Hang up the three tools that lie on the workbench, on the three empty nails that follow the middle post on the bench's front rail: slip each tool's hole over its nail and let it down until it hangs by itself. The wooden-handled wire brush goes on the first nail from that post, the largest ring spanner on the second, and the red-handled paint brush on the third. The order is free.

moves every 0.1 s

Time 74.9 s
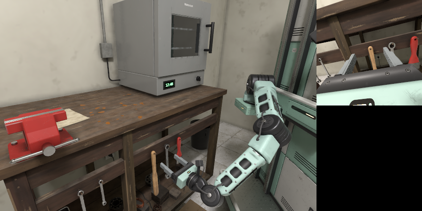C519 R512624416433486573574500568080e612578400

hold
hold
hold
hold
hold
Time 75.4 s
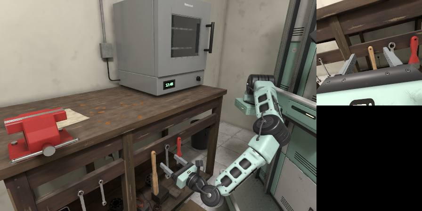C519 R512624416433486573574500568080e612578400

hold
hold
hold
hold
hold
hold
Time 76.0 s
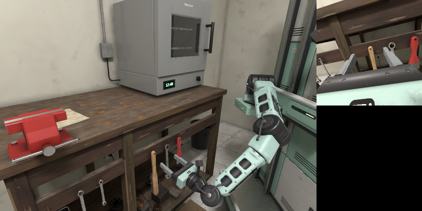C519 R512624416433486573574500568080e612578400

hold
hold
hold
hold
hold
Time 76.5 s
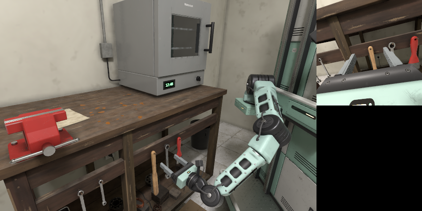C519 R512624416433486573574500568080e612578400

done
